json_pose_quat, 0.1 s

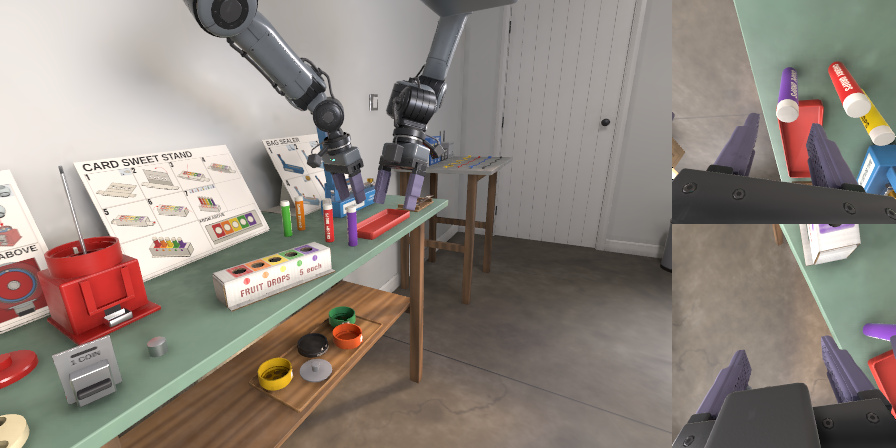R 111 136 994, 13 31 -94, 93 -38 0, 78. L 249 70 984, -11 -25 -96, 92 -38 0, 52. Base. Camera -160 841 1176, 49 -82 -29, -87 -50 -6
{"right": {"position": [0.111, 0.136, 0.994], "rotation": [0.096, -0.817, -0.551, -0.143], "gripper": 0.078}, "left": {"position": [0.249, 0.070, 0.984], "rotation": [0.076, 0.823, 0.551, -0.116], "gripper": 0.052}, "base": [0.000, 0.000, 0.000]}

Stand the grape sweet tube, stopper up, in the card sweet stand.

{"left": {"position": [0.249, 0.070, 0.980]}}
